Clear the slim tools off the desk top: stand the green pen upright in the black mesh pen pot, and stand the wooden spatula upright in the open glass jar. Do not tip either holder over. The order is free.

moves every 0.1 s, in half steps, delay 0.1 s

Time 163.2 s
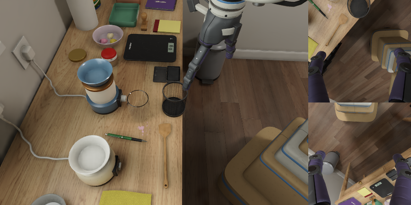C555 R616582378500600500424500435126t500426646i500574647e672540396 L530590337500600500576500565126t500575646i500426647e583531312

R504498500 L504498500
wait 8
Lt500499500i500501500
L498502498500498500500t500488500i500512500
L492508497500496500500i500512500
L481518494500494500500t500490500i500511500
L473528492500490498500t500493500i500511500
L465536491500488498500t500494500i500511500
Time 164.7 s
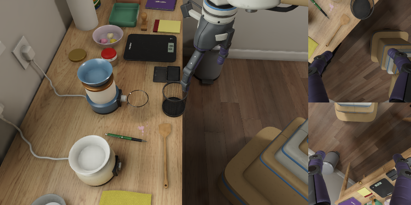C555 R616582378500600500424500435126t500426646i500574647e672540396 L526594336501600500573499568106t500562646i500439647e581532313

L461542489498486498500t500495500i500511500
L461544489498486500500t500494499i500511499
L461544487500486500500t500493500i500511495
L463544487500486500500t500492500i500512490
L463546485500486500500t500492499i500513485
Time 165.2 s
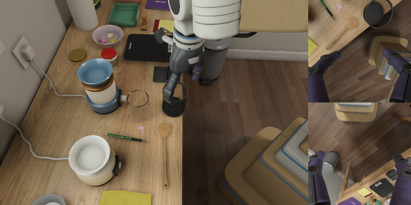C555 R616582378500600500424500435126t500426646i500574647e672540396 L515606333504600499564498577076t500551646i500458644e571539315

L463546485500486502500t500492496i500511488
L465548485500486502500t500492493i500510494
L467548485500488502500t500492490i500510498
L464548483500486502500t500488488i500505500
L467548485500486504500t500490491i500505500
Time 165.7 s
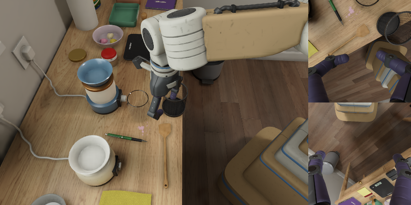C555 R616582378500600500424500435126t500426646i500574647e672540396 L504620329504600500553498585045t500537637i500475631e561547316

L468550483498486504500t500492495i500504500
L468548483498486502500t500495499
L469548485500486504500t500495500
L470550483502488504500t500494500
L472550482500488504500t500496499i500502499
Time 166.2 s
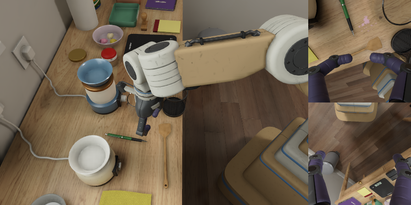C555 R616582378500600500424500435126t500426646i500574647e672540396 L494635324502600499541500591028t500525630i500480631e553557315

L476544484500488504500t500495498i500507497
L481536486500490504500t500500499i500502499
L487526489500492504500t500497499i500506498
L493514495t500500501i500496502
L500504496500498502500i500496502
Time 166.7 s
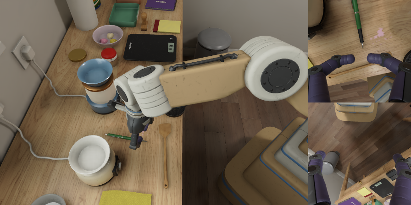C555 R616582378500600500424500435126t500426646i500574647e672540396 L488646321500600500533500594018t500520629i500485629e547565313

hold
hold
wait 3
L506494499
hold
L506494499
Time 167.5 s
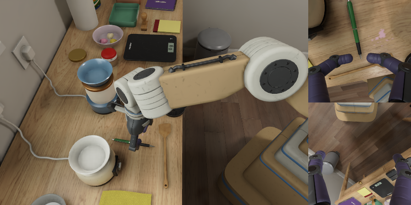C555 R616582378500600500424500435126t500426646i500574647e672540396 L488646320500600500533500595023t500520630i500481631e547566313

hold
hold
L506496499500498500500
L510496497500496500500
L514498495500492500500
L520502494500486500500
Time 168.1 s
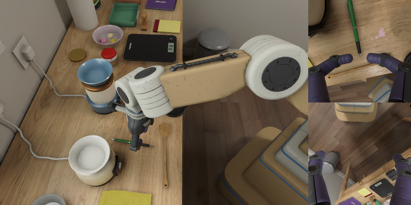C555 R616582378500600500424500435126t500426646i500574647e672540396 L488646320500600500531500595023t500520630i500481631e548565314

L524508494500482500500
L522520494500486500500
L514532495500492500500
L508540497
L506540499500498500500
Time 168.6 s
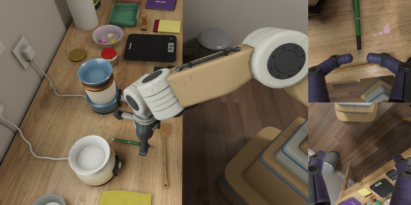C555 R616582378500600500424500435126t500426646i500574647e672540396 L492651319500600500519500598023t500520630i500481631e550564318

L504532500
L504524498
L504512500
L502504500
L502500500
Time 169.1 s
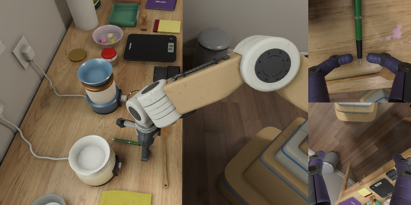C555 R616582378500600500424500435126t500426646i500574647e672540396 L493660319500600500518500598023t500520630i500481631e548569320

hold
hold
Lt500494500i500505500
hold
hold
Lt500497501i500504501
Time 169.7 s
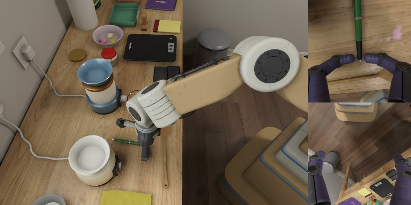C555 R616582378500600500424500435126t500426646i500574647e672540396 L493660319500600500519500598014t500515629i500485630e548569320

Li500504501
L504498500t500498501i500504501
Lt500497500i500505500
Lt500496500i500505500
Lt500501500i500501500
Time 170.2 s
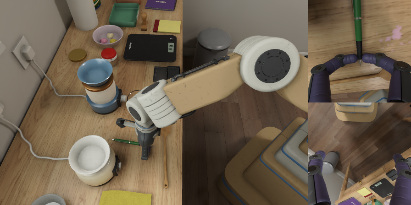C555 R616582378500600500424500435126t500426646i500574647e672540396 L493660319500600500519500598006t500512630i500490631e548569320

Lt500498498i500505497
Lt500495496i500510494
Lt500492495i500513492
L504494500i500511493
L504490500t500492496i500512494
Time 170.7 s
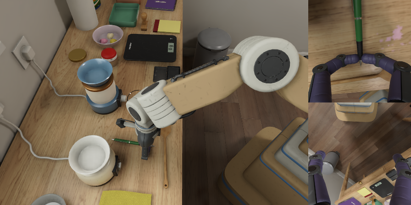C555 R616582378500600500424500435126t500426646i500574647e672540396 L493660319500600500519500598002t500511629i500492629e548569320

L504476500
L504458500498502500500t500492496
L504448500494506501500i500513493
L504446498490512499500
L504448496484518499500
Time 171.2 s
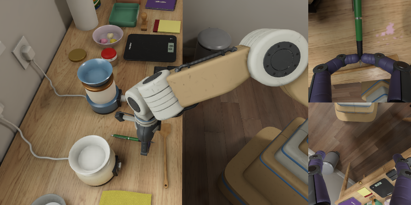C555 R616582378500600500424500435126t500426646i500574647e672540396 L493651319500600497522503598002t500511629i500492630e550565320

L502454496480524498500
L504458498476526496500
L504460498474528496500
L506458497474528496500e512498523
L506458497474528496500e512498521
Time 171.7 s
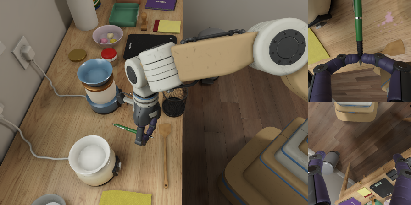C555 R616582378500600500424500435126t500426646i500574647e672540396 L493641317500598479541519589002t500511629i500492630e552563324

L506456499476528496500e506508520
L506454501473528494500e503510516
L506454503473526492500
L509456505475524492500
L510456505473524492500
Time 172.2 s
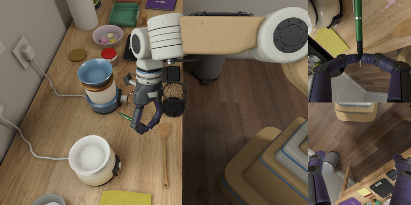C555 R616582378500600500424500435126t500426646i500574647e672540396 L493628317495589455566537566002t500511629i500492630e556563329

L513454509473526492500
L513456513473524490500
L515458515473524488500
L518464517473522486500
L518466520473522486500
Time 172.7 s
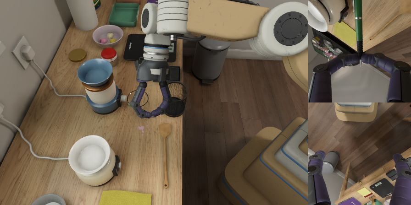C555 R616582378500600500424500435126t500426646i500574647e672540396 L495617320490576436582543538002t500511629i500492630e558564334

L520468524473522486500
L522468526473522486500e517514531
L525470528473520486500e525514536
L525472530471520485500e525520538
L525474532471520485500e527522538
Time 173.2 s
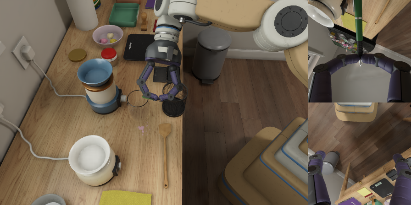C555 R616582378500600500424500435126t500426646i500574647e672540396 L500608327484559421592537510002t500511629i500492630e563566342

L525476532473518484500e523524538
L525478534473518484500e521526530
L525478536471518485500e516528527
L525482536471518485500e516530525
L526486540471518485500e514534525
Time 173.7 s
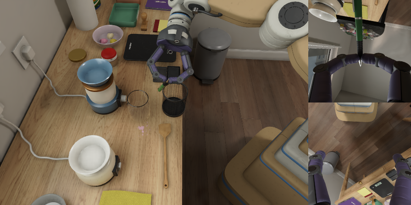C555 R616582378500600500424500435126t500426646i500574647e672540396 L505602337477540411596522485002t500511629i500492630e571571351

L526490540471516485500
L525494536473514484500
L523498530477512486500e509532515
L516498521483510491500e511524513
L511498509490506495500e505516508
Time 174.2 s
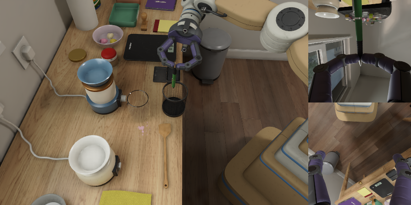C555 R616582378500600500424500435126t500426646i500574647e672540396 L510600346469523408595504469002t500511629i500492630e575579357

Le498510502
hold
L504496498
hold
L504502498
L504510498502500500500
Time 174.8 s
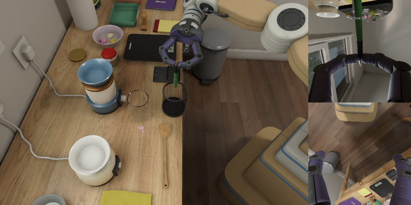C555 R616582378500600500424500435126t500426646i500574647e672540396 L511600348467519407594500467002t500511629i500492630e577580358

L502524498
L502542498504500500500
L502556496
L503564494
L503566494
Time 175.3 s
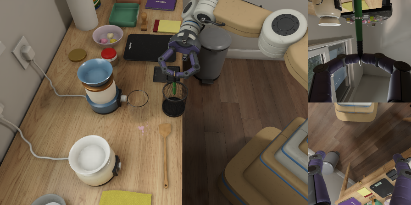C555 R616582378500600500424500435126t500426646i500574647e672540396 L511612347468521408594500467002t500511629i500492630e576584359

L501562492
L501552492
L503540494
L504526496
L504512498i500513491
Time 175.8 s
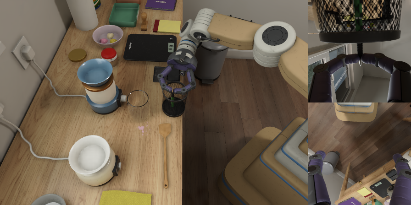C555 R616582378500600500424500435126t500426646i500574647e672540396 L510627346468521408594500467002t500511629i500492630e576593359

L504504498
hold
hold
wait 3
L504496496
hold
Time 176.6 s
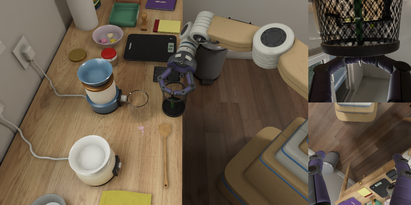C555 R616582378500600500424500435126t500426646i500574647e672540396 L510628346468521408594500467002t500511629i500492630e575594359

hold
hold
Lt500496498i500507496
Lt500501500i500501500
Lt500502500i500498500
Lt500504500i500496500
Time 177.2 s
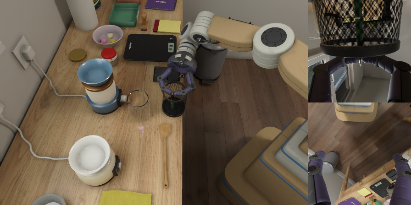C555 R616582378500600500424500435126t500426646i500574647e672540396 L510628346468521408594500467004t500512630i500491631e575594359

Lt500509499i500489499
Lt500509500i500489500
Lt500504500i500493500
hold
hold
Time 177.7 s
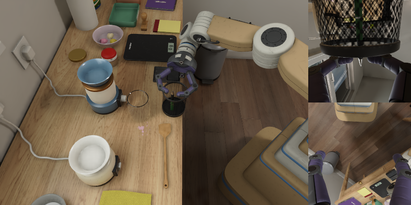C555 R616582378500600500424500435126t500426646i500574647e672540396 L510628346468521408594500467024t500521630i500481630e575594359

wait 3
L506492503
L509488509
L509480515502500500500
L508470519504498498500
L503458512510498497500
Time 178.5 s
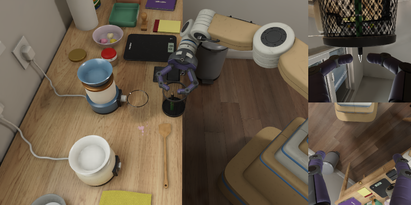C555 R616582378500600500424500435126t500426646i500574647e672540396 L511627348468522408594500467023t500520630i500481630e575593359

L496450498516496497500
L486450477524496496500
L477458462532496493500
L473474448536494493500
L475492444538494495500
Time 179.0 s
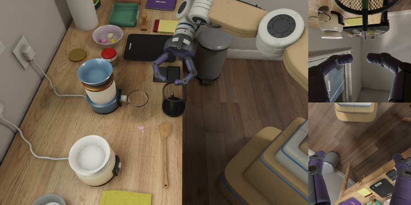C555 R616582378500600500424500435126t500426646i500574647e672540396 L507616346472540413595502470023t500520630i500481630e573580356

L477504440538494495500
L481514441537494493500
L485522443537492493500
L487524445538492495500
L491526447538492495500
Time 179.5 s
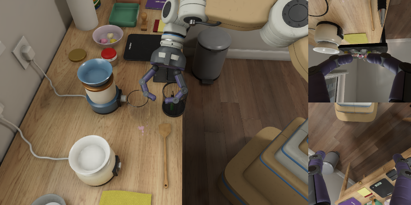C555 R616582378500600500424500435126t500426646i500574647e672540396 L501620331481569430597505478023t500520630i500481630e569568348

L495530444537492493500
L499532446537494493500
L503536446537492493500
L507538447536492493500
L511540449536492493500
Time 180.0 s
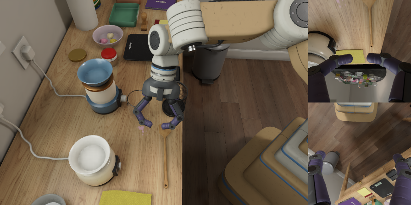C555 R616582378500600500424500435126t500426646i500574647e672540396 L499630317490590458599504487023t500520630i500481630e564563340

L517544446537492493500
L521544448537494493500e469490449
L522540454534494495500
L521534462528494496500
L516524473520496498500
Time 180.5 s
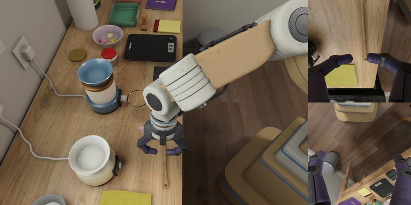C555 R616582378500600500424500435126t500426646i500574647e672540396 L503643304499599490600501495023t500520630i500481630e557560328

L513514483512498499500
L509504491506498499500
hold
hold
L504508498
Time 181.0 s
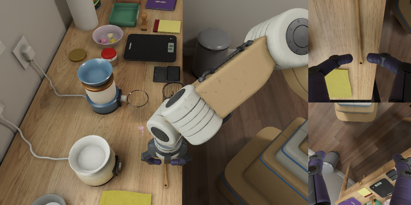C555 R616582378500600500424500435126t500426646i500574647e672540396 L505647300500600500600500497023t500520630i500481630e554561323

L504522496
L504536496
L504544498
L504542500
L502530500
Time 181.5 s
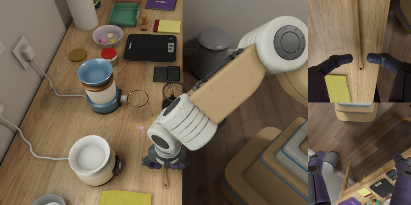C555 R616582378500600500424500435126t500426646i500574647e672540396 L505655300500600500600500497023t500520630i500481630e551566324

L502518500
L504508500
L504502500
Lt500500501i500500501
hold
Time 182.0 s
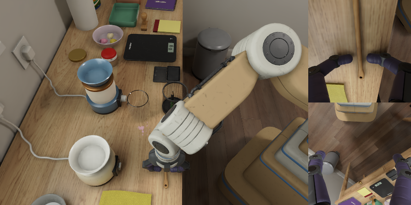C555 R616582378500600500424500435126t500426646i500574647e672540396 L505660300500600500600500497023t500520629i500480630e550569325

hold
Lt500496501i500504501
hold
Lt500496501i500504501
Lt500497501i500504501
Li500504501
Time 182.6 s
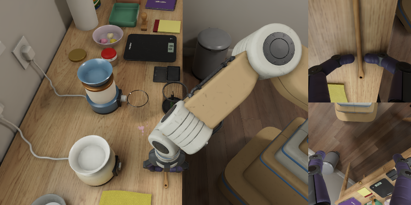C555 R616582378500600500424500435126t500426646i500574647e672540396 L505660300500600500600500497016t500516629i500484630e550569325

Lt500498501i500504501
Lt500497500i500504500
Li500505500
Lt500497501
Lt500497501i500504501
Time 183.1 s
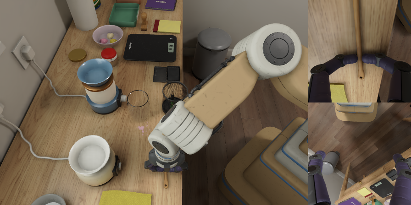C555 R616582378500600500424500435126t500426646i500574647e672540396 L505660300500600500600500497006t500512629i500489630e550569325

Lt500499499i500503498
Lt500496497i500508495
Li500509495
Lt500499500i500503499
L504496500
L504492500
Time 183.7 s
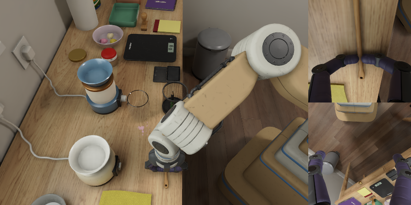C555 R616582378500600500424500435126t500426646i500574647e672540396 L505660300500600500600500497003t500511628i500491629e550569325

L504480500
L502462500498500500500t500498499i500504499
L496446500494502501500t500497499
L488436499488506503500t500496499i500505498e516472503
L482436500480508506500t500495498i500506497e519478514
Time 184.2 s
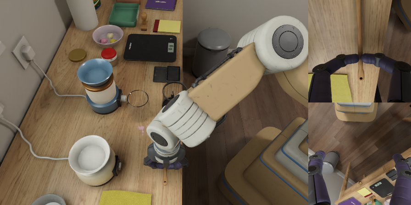C555 R616582378500600500424500435126t500426646i500574647e672540396 L504651300499600497600500496003t500511629i500492630e552565325

L474438500473508508500t500495497i500508496
L468438503469510511500t500494496i500509495
L468438505467512511500i500510495
L468438507467512511500t500493496i500510494
L470440507467512511500i500511494
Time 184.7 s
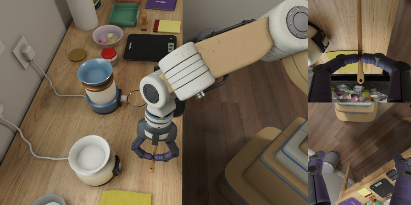C555 R616582378500600500424500435126t500426646i500574647e672540396 L496635300490595471599506485003t500511630i500492630e558562332

L473440508467512511500t500492495i500512493
L475440512469512511500t500491495i500513492
L475438516467512511500
L478440518467512513500t500490494i500514491
L480440522467512513500
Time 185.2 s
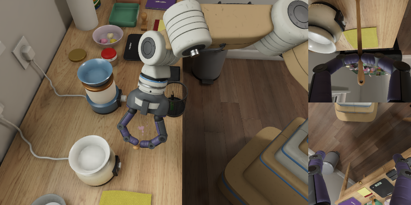C555 R616582378500600500424500435126t500426646i500574647e672540396 L487619302476581446595510472002t500511630i500492631e562565340

L482442526469512513500
L485442531467514513500
L485444539469514513500
L488450547469514513500
L493456553469514513500
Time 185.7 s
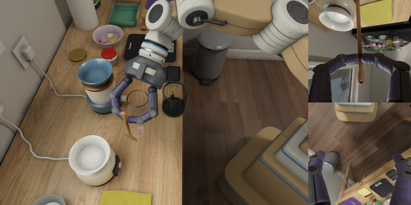C555 R616582378500600500424500435126t500426646i500574647e672540396 L481603311460558429590510457002t500510630i500491631e567570347

L495460559469516513500
L498464564469516515500
L500472570469516515500
L504480572471516513500
L507490576471518513500e510544517
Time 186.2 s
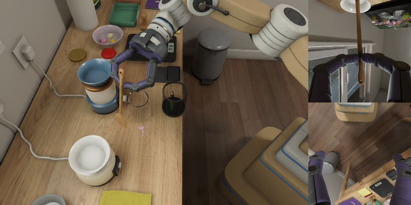C555 R616582378500600500424500435126t500426646i500574647e672540396 L479594329444531424581506442002t500510630i500491631e572579355

L509498576473518514500e501544512
L509502561477514512500e501536506
L510502539485508507500e502522504
L508500521492504505500
hold
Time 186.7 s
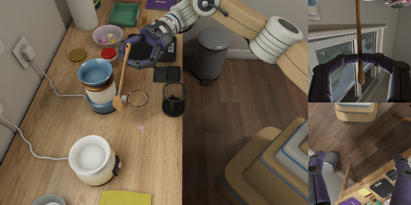C555 R616582378500600500424500435126t500426646i500574647e672540396 L480593344433511427574501432002t500510630i500491631e575588359

L504496500498502500500
hold
L506496497500500500500
L502494496502500500500
L497492492506500495500
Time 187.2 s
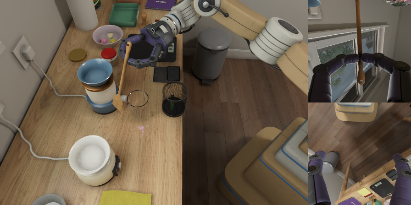C555 R616582378500600500424500435126t500426646i500574647e672540396 L480594346432510428573500431002t500510630i500491631e575589359

L495488488513500489500
L495484488521500484500
L501480488524500480500
L511482491528502477500
L518490496528502477500
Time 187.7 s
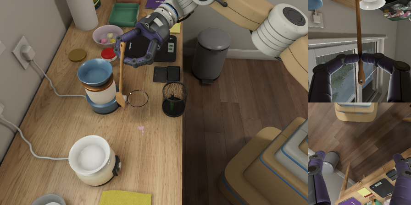C555 R616582378500600500424500435126t500426646i500574647e672540396 L478591344434527430573501432002t500510630i500491631e571578354

L522500498528500479500
L518506500522500482500
L514508501515500487500
L510506501509500493500
hold
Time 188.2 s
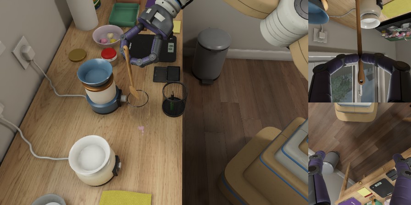C555 R616582378500600500424500435126t500426646i500574647e672540396 L482593345441552439573503432002t500510630i500491631e570567348

L506496497
hold
hold
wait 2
L504500496
hold
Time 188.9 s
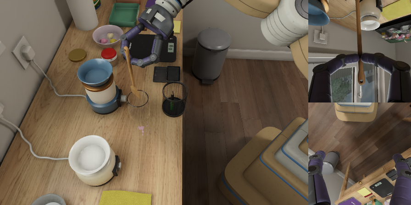C555 R616582378500600500424500435126t500426646i500574647e672540396 L482593345441554440573504432002t500510630i500491631e570566348

hold
hold
L506504499
L506516499502502498500
L506532497
L504544498502500498500
